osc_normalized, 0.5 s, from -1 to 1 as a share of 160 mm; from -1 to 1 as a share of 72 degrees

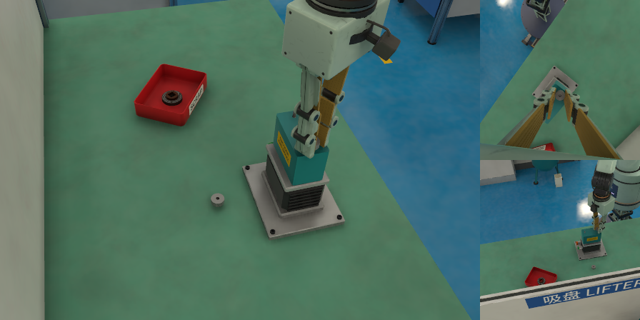R 515 422 200, 0 -1 -100, -28 96 -1, 24. Base. Camera 102 818 732, 58 -36 -73, -50 -87 3

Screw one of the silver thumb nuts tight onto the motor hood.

[-0.003, 0.001, -0.001, 0.004, 0.000, -0.606, 0.79, 0.000, 0.000, 0.000]
